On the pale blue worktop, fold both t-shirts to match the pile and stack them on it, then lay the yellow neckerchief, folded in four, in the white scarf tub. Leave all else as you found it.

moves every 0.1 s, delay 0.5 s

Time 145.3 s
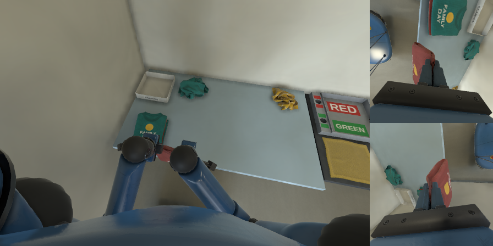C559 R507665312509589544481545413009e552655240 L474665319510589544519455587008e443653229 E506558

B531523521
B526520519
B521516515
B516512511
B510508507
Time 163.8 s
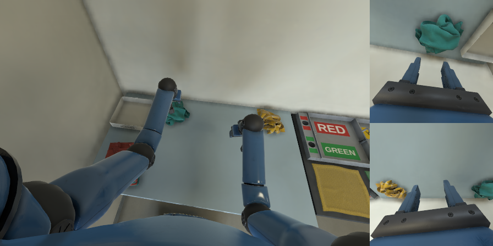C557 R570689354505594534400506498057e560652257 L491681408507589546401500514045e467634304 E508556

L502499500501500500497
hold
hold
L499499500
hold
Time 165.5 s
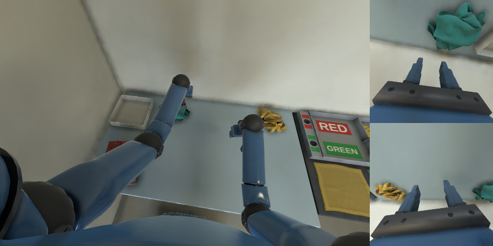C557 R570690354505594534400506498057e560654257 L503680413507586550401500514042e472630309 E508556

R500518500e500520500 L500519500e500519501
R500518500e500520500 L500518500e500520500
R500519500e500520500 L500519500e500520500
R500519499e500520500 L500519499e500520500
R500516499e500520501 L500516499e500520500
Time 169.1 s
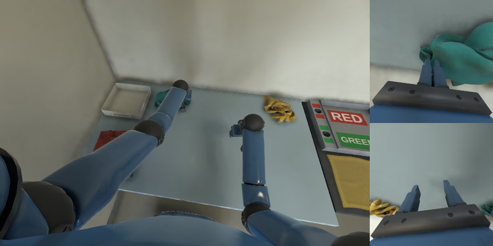C557 R570689354505594534400506498057e560652257 L502692418507587549401500515008e473622315 E508556

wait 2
L500490499501500500500
L501480499
L502471497502500499500
L504464494503500499500
L506463491503500500500
L508464488503500500500
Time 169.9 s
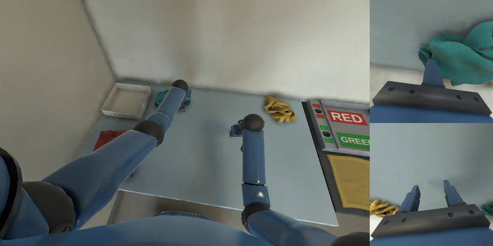C557 R570689354505594534400506498057e560652257 L501692418507587549401500515000e473623314 E508556

L510467484503500500500
L512469482503500499500
L512474481503500499500
L511480482
L509485485501500500500
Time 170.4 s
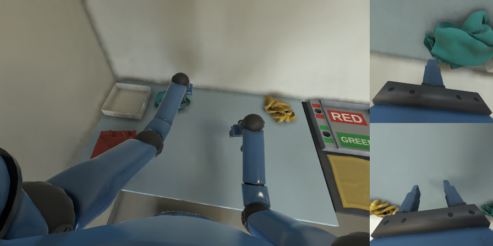C557 R570689354505594534400506498057e560652257 L504674415508584553401500515000e473630308 E508556

L506490490
L503496495
L501499499
L500500500
hold
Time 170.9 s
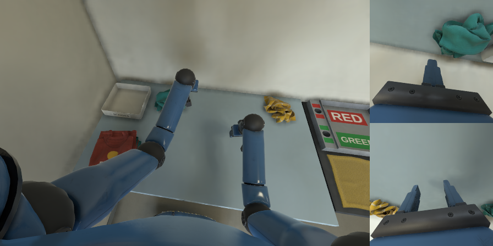C557 R570689354505594534400506498057e560652257 L510659405509582557401500515000e474635301 E508556

hold
B501502509
B502505524
B504509540
B505513552
B506516562
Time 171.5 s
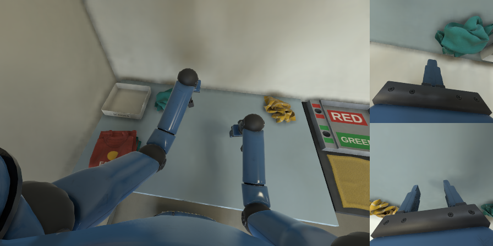C557 R570689354505594534400506498057e560652257 L511658403509581557401500515000e475635300 E508556

B506516566
L499499499501500500500 B506515565
B506514559
R501499498 B505512550
B503508536
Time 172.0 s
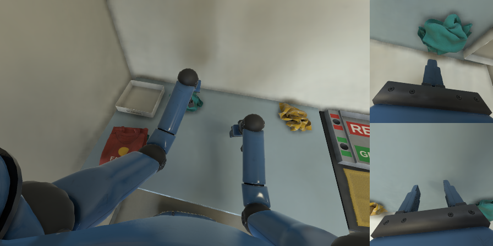C557 R569689354505594534400506498057e557652259 L511658403509581557401500515000e471635300 E508556

B501504521
hold
hold
hold
hold
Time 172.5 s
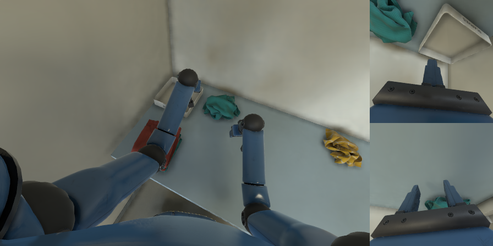C557 R570689354505594534400506498057e560652257 L511658403509581558401500515000e475636300 E508556

hold
hold
hold
hold
hold
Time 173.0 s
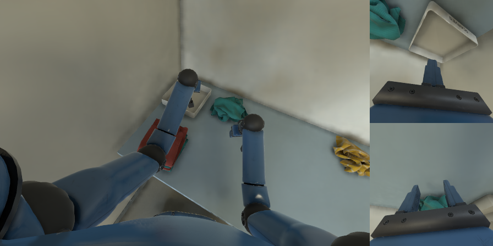C557 R569689354505594534400506498057e559652257 L511658403509581558401500515000e474636300 E508556

E495499
E481496
E467492
E467492
hold
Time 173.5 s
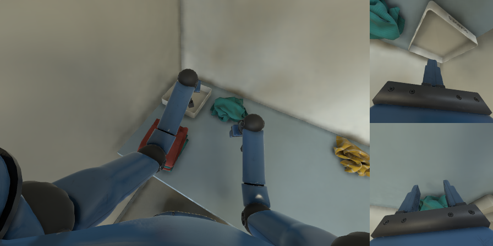C557 R570689354505594534400506498057e560652257 L511658403509581558401500515000e475636300 E508556

hold
hold
hold
hold
hold
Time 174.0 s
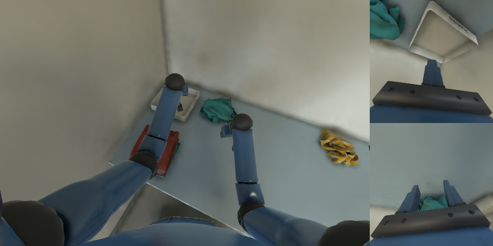C555 R554690361501594534401506486057e556653263 L490658402502581559400500503000e466636296 E501554

hold
R506497499501502503500 L502498493499501499510
R512494499502505506500 L505496487498502498500
R518491499502507509500 L508493480498503498500
R522490499503509512500 L509491476497504497515
R522489500503510513500 L509492474497504497500
R521490502503510512500 L509493474497504497505
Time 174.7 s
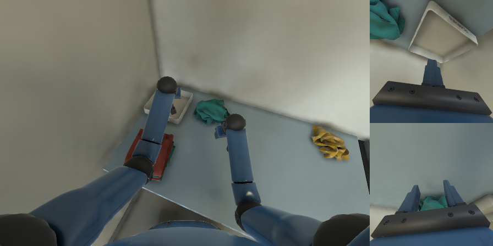C555 R552690362500594534401506484057e556653264 L486658402501581558400500501000e465637294 E500554

R519490505504510512500 L509494475496504497500
R517492506504509512500 L509495475496504497506
R514493508503509512500 L509496475496504497500
R511494509503510513500 L508497475496504497506
R508496511502509514500 L507498475497504498500
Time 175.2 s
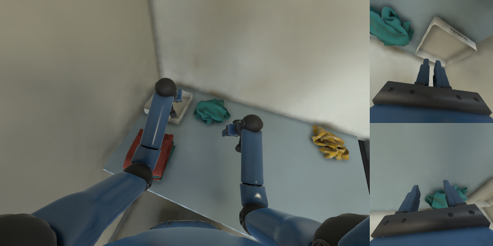C555 R562685362487591540401486500057e560654262 L491655390508584554400505507020e464641289 E500554

R505498512501507514500 L507500475498503499507
R503498514500506514500 L507500476498502500500
R503499515499505515500 L506500476498502501506
R504499516499505515500 L505500476498502502500
R503499516499505515503 L506501476498502502507
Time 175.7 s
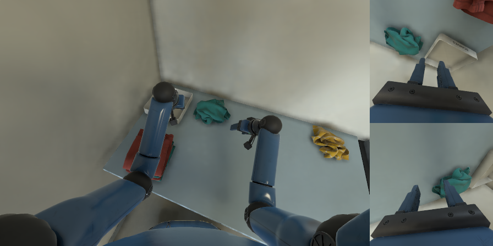C555 R570681366475584548408464515057e563653263 L495652377516586548402511514032e464644284 E500554

R503498518499504515500 L506500476498502502500
R503497519499504515500 L505500476498502501506
R503498520499505515500 L505500477498501501500
R502498521499505515500 L505501477498501502505
R502498520499504514500 L504500479499502502500
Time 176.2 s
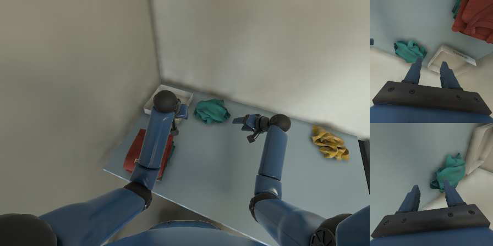C555 R572680373459575552424440525057e568651270 L499652363518588544402511518045e464647277 E500554

R502499517499504512500 L503500482499502501503
R501499513499503508500 L502500487
R500499509500502505500 L501500491499501501500
R500499505500501503500 L501500495
hold
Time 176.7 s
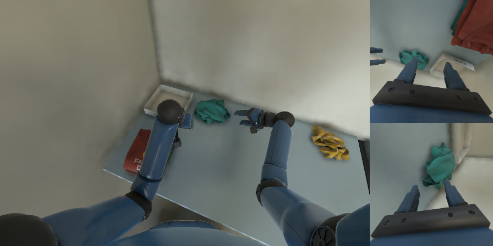C555 R574679386442560555449420533060e575644281 L502653349516590540403508521063e464650269 E500554

hold
hold
hold
hold
R499500500 L498499500
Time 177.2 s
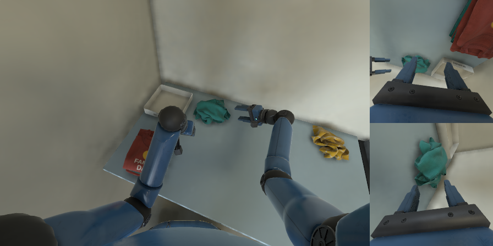C555 R574679391437553557461415535060e578642285 L503653344516591539403507523066e464651267 E500554

hold
R499500500
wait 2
R500501500502498499500
R499502501505496497500 L500500500
R498504502507495495500
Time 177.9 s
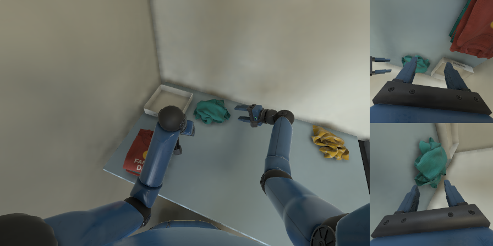C555 R574679391437553557461415535060e577642285 L502653344516591539403507523066e464651267 E500554

R496506503508494494497
R495506504508493494500
R493507505508492493500
R492508506509493493500
R491508507509493494500
R491508507509493494500
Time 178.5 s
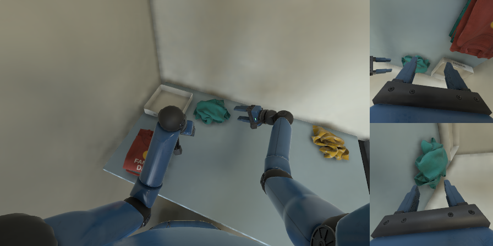C555 R573681392436552557454415526060e577641286 L502653344516591539403507523066e464651267 E500554

R491509508508493494500
R489511509506494495500
R487510511505496496500
R487510510
R489508509
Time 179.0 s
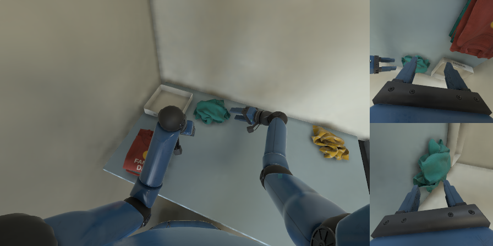C555 R569685395435551556443418507057e577639289 L502653344516591539403507523066e464651267 E500554

R491506508
R494504505
R497501502
hold
R500500500
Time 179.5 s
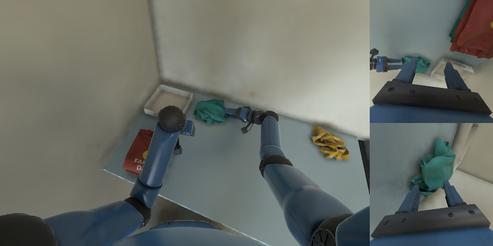C555 R563690400433550556436423492057e577634296 L502653344516591539403507523066e464651267 E500554

hold
hold
R495500504
R491500508
R489500509
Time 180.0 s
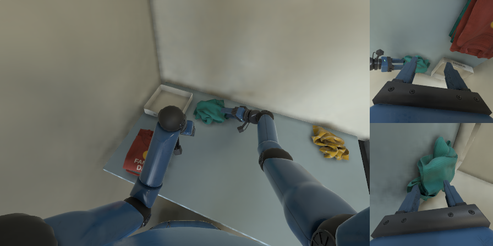C555 R560692402434550556436423493057e576631300 L502653344516591539403507523066e464651267 E500554

R490500507
R493499505
R496499503500500500488
R499499502
R500500501500500500477
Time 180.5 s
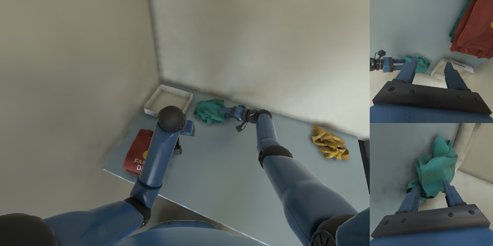C555 R558692404433550556436423493057e576629303 L502653344516591539403507523066e464651267 E500554

R501501500
R501501500500500500490
R501501500500500500490
R501501500500500500490
R502501500500500500490
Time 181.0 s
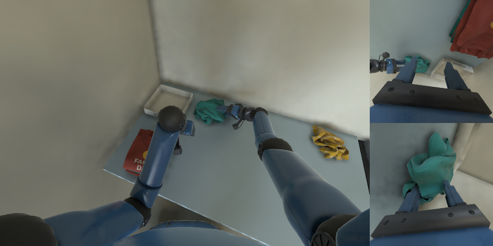C555 R555692407434550556436423493057e575625306 L502653344516591539403507523066e464651267 E500554

R502501500500500499490
R501500500500500499490
R499500499500500500490
R499499500500500500490
R500499500500500500490
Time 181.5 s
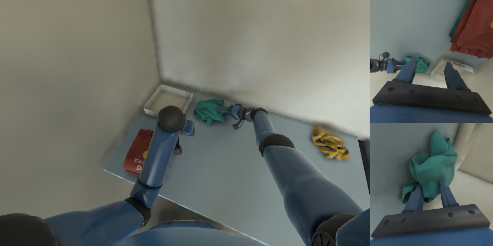C555 R555693407433550556436423493041e576622309 L502653344516591539403507523066e464651267 E500554

hold
hold
R500500500500500500490
R500500500500500500490
R500499500500500500490
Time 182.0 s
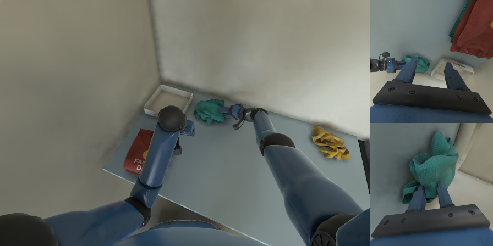C555 R556693407434550556436424493031e576622309 L502653344516591539403507523066e464651267 E500554

hold
hold
R500500500500500500495
R500500500500500500495
R500500500500500500495
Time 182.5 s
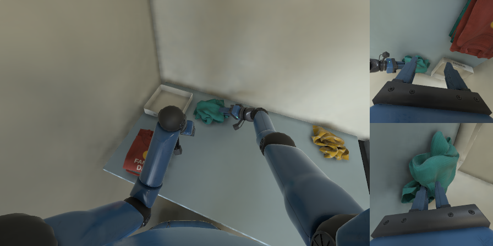C555 R556693407434550556436424493021e576622309 L502653344516591539403507523066e464651267 E500554

hold
hold
hold
hold
hold
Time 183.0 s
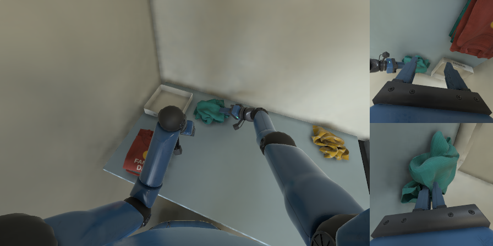C555 R556693407434550555436424493011e576621309 L502653344516591539403507523066e464651267 E500554

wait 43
R500492499500501500500
R501484498499502501500
R502478495498502501500
R503470494497503501500
R503466491496504501500
R504463488496505502500
R504463484496506503500
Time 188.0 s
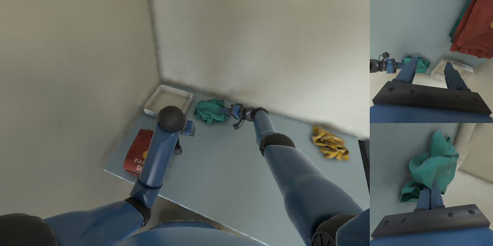C555 R556691407434551556436424494007e574629303 L502653344516591539403507523066e464651267 E500554

R505465481497507503500
R506467478497507504500
R506469475497507504500
R506471474497507503500
R506471473497507504500
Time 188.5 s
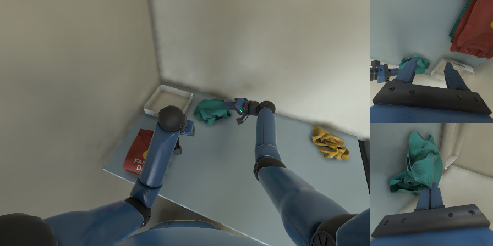C555 R558674402438553557437422504007e572640290 L502653344516591539403507523066e464651267 E500554

R506471473497507504500
R506471473497507504500
R506470474498507505500
R506470474498507505500
R506470474498507505500
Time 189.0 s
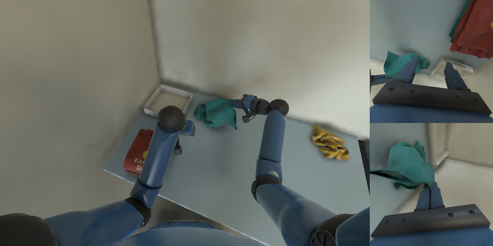C555 R561657389443553563444419517007e570647278 L502653344516591539403507523066e464651267 E500554

R506471474498507506500
R506473475498507506500
R505475477498506505500
R504479481498505504500
R503485486499504503500
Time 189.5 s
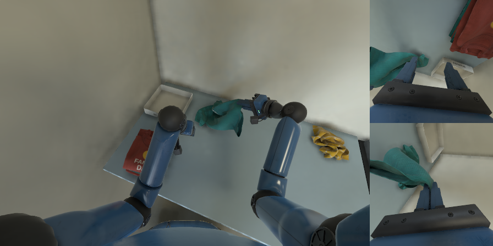C555 R564642375448552567453417528007e569650271 L502653344516591539403507523066e464651267 E500554

R502491491499503502500
R501495496
hold
hold
hold
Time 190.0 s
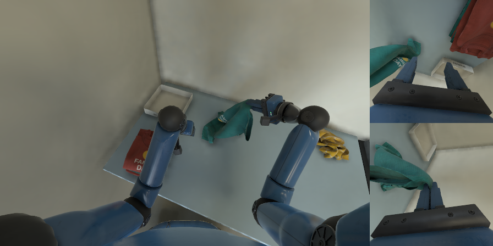C555 R568627361452550572465414537007e569652266 L502653344516591539403507523066e464651267 E500554

hold
hold
hold
hold
hold
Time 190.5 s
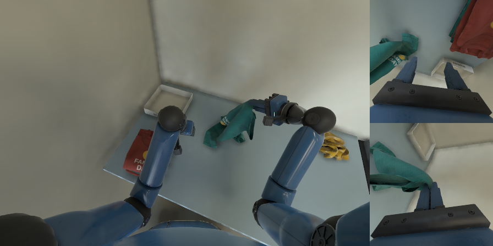C555 R568626360453550573467414538007e570652266 L502653344516591539403507523066e464651267 E500554

hold
hold
hold
hold
hold
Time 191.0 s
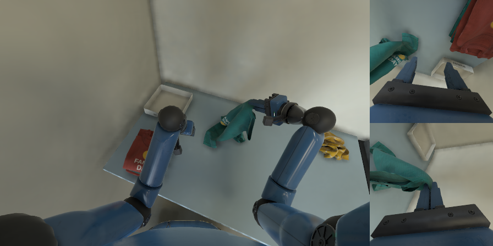C555 R568626360453550573467414538007e570652266 L502653344516591539403507523066e464651267 E500554

hold
hold
hold
hold
hold
R500497500 L500497500
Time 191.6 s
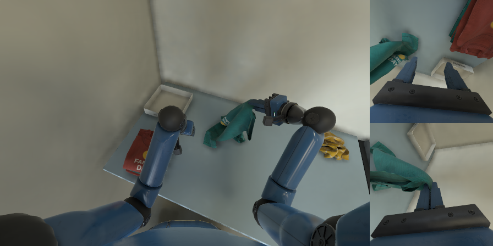C555 R568626360453550573467414538007e570652266 L502653344516591539403507523066e464651267 E500554

R500491500e500492500 L500491500e500492500
R500484500e499483498 L500484500e499483499
R500479499e500478499 L500479499e499478499
R500475499e501478502 L500475499e501478502
R500473499e502478504 L500473499e502478503
R500477500e501479502 L500477500e501479501
R500480500e500480500 L500481500e500480500
